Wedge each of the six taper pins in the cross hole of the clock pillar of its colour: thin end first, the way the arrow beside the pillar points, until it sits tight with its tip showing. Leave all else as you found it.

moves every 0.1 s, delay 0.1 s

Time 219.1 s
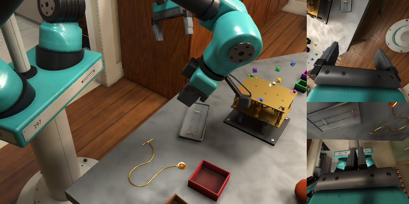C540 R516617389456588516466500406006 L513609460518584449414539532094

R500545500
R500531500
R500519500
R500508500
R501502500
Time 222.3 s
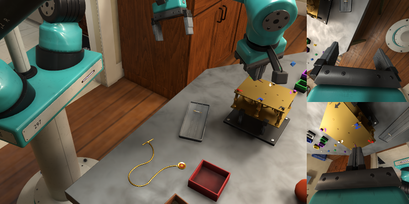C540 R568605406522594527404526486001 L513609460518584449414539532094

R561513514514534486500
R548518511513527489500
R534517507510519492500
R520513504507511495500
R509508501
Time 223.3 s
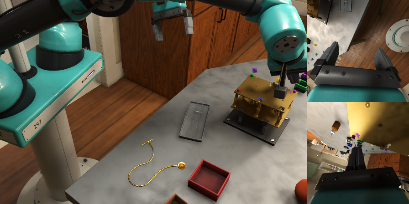C540 R591613412551581530416539537001 L513609460518584449414539532094

R500504498
R499504497
R499503497
R499502497
R499501497
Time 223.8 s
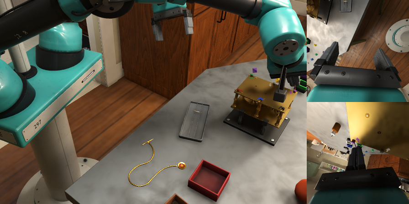C540 R591614410551581530416540537001 L513609460518584449414539532094

R499500498
R498500498
R499500498
hold
R500500500
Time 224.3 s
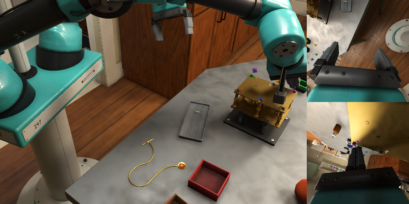C540 R591614409551581530416540537001 L513609460518584449414539532094

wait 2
R499500499
R499500497
R498500496
R498500496
R499500497
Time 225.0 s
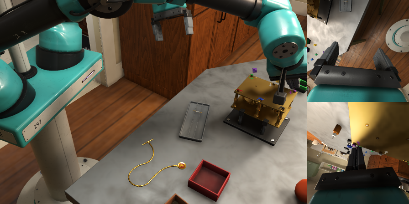C540 R590614408551581530416540536001 L513609460518584449414539532094

R499500498500500500510
R500500499500500500507
hold
hold
R500501500498501501500
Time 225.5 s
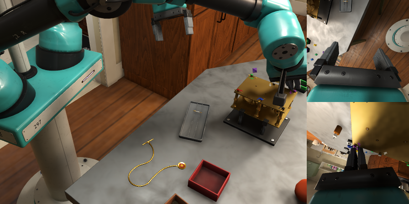C540 R590614407551581530416540536006 L513609460518584449414539532094

R502502503492504504500
R504503506485507506500
R504504505480509508500
R503504502478511509494
R503505501477511509500
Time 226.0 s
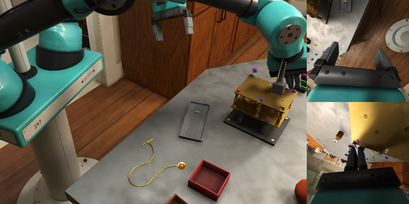C540 R591616409544590504416539536005 L513609460518584449414539532094

R502503499480509508500
R500502497488506505500
R499501496
R498501494
R497501493
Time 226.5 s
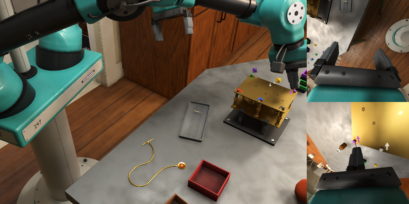C540 R591617408534591478416540536000 L513609460518584449414539532094

R496500491
R495499490 L500500500
R496499490
R495499489 L500500500
R496499489499501501500
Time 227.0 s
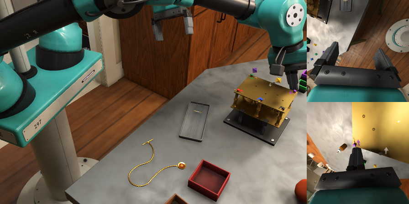C540 R590617406535591479416540535000 L513609461518584449414539532094

hold
hold
R499499497
R502498503498502501518
R502491503
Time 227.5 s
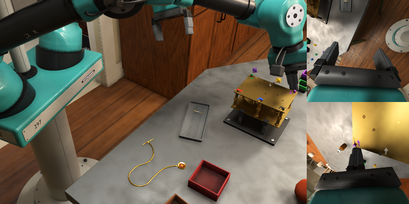C540 R590617406535591479416540536000 L513609460518584448414539533094

R498483501500502501500 L500500500
R486477500505509503500
R472476499510519506500
R452484498514531510500
R436494498517540514500
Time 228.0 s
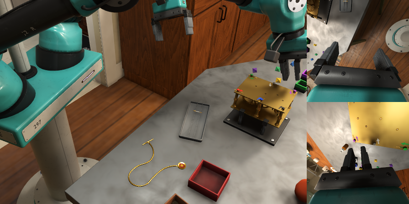C540 R582607407525595482423531556018 L513609460518584449414539532094

R428502500516545516500 L500500500
R428509502512545518500
R428517505509544520500
R432525508506542520500
R438533510503539520500
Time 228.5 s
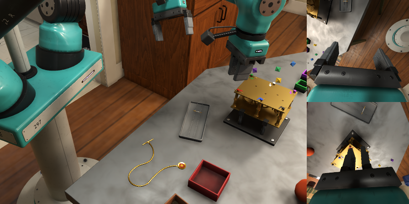C540 R544611408485599500489498599018 L513609460518584448414539532094

R446539510501533519500
R463543507500522514500
R480542504500512508500
R492533502500505503500
R497522500500502501500
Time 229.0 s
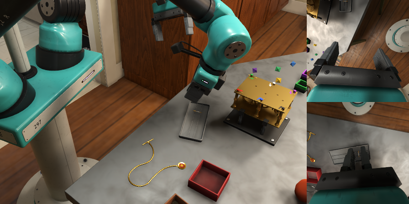C540 R523632411464593512533501594018 L513609460518584449414539532094

R500511500
hold
hold
hold
R500503499500500500490
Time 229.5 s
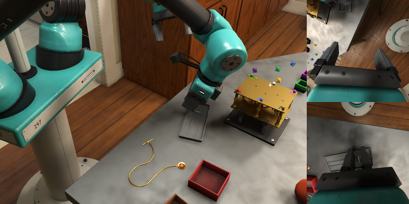C540 R522636411464593512534501594018 L513609460518584449414539532094

R499506498
R499506499
R500505500
R500503500
hold
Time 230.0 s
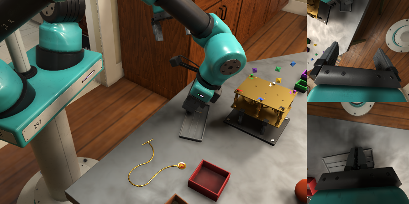C540 R522639411464593512534501594006 L513609460518584449414539532094

R500500500500500500494
hold
hold
hold
hold
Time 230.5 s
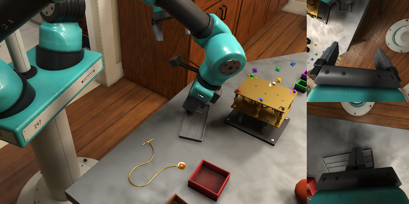C540 R522639411464593512534501594001 L513609460518584449414539532094

hold
R500493500
R503483501500503499500
R512471504499511496500
R522461507497520493500
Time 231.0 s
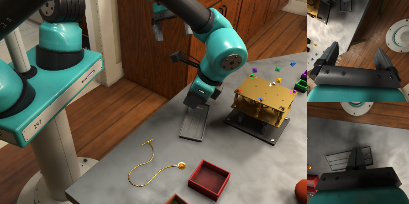C540 R524634411466593513538500593001 L513609460518584449414539532094

R533456511497530490500
R542457513498539487500
R548466514502544487500
R553475513505547487500
R554487512508547487500
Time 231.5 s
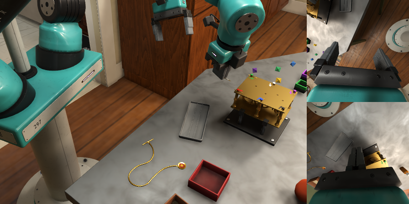C540 R548612418503597525591487540001 L513609460518584449414539532094

R552495511511545488500
R546500509513539490500
R537502507513531492500
R525505503509521494500
R513509501505511496500
